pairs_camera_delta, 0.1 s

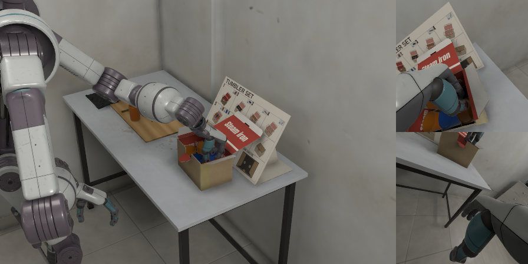R -374 320 1877, 1 85 52, 100 1 -3, 97, tips 22 -1 153, 30 117 154, 6 117 154. L 52 110 1934, -10 88 46, -79 21 -58, 3, tips 22 -41 153, 24 -75 155, 9 -54 93. Base. Camera 1926, -1 -86 -52

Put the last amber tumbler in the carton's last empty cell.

R: position x=+0 y=+0 z=+0 grip=+1 index index_x=+0 index_y=+0 index_z=+0 middle middle_x=+0 middle_y=+0 middle_z=+0 | L: position x=+0 y=-12 z=-8 grip=+1 thumb thumb_x=+0 thumb_y=+0 thumb_z=+0 index index_x=+0 index_y=+0 index_z=+0 middle middle_x=+0 middle_y=+0 middle_z=+0 | base forward=+0 left=+0 turn_left=+0.0
